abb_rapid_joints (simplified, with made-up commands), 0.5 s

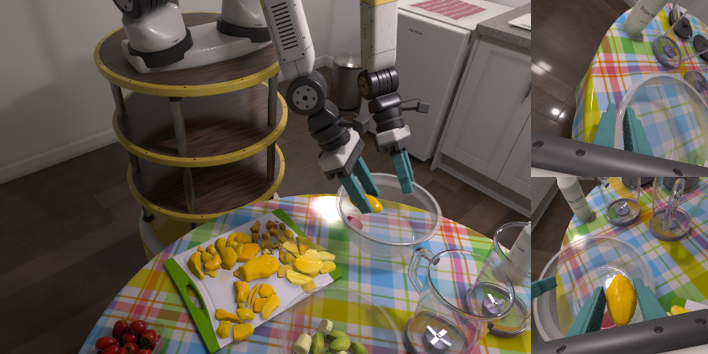R joints -19 55 -8 103 145 14 20, 714 52 136, 52 30 -80, 51 -86 0, 43. L joints -1 58 -17 113 157 34 44, 693 218 76, 65 -6 -76, 32 -88 34, 14. Camera 1103 -463 703, -64 42 -64, 54 84 1
T_ROB_R: MoveAbsJ [-18.8,54.9,-8.1,103.4,145.1,13.8,19.5], v10, fine, tool0;
T_ROB_R: g_MoveTo 43.3;
T_ROB_L: MoveAbsJ [-0.5,58.2,-16.8,112.7,157.1,34.2,43.9], v10, fine, tool0;
T_ROB_L: g_MoveTo 13.6;

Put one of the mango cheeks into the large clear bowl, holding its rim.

T_ROB_R: MoveAbsJ [-29.0,68.1,-14.5,91.1,144.2,15.0,31.5], v300, fine, tool0;
T_ROB_R: g_MoveTo 42.1;
T_ROB_L: MoveAbsJ [-0.6,58.3,-16.8,112.6,157.2,34.2,43.8], v10, fine, tool0;
T_ROB_L: g_MoveTo 11.3;
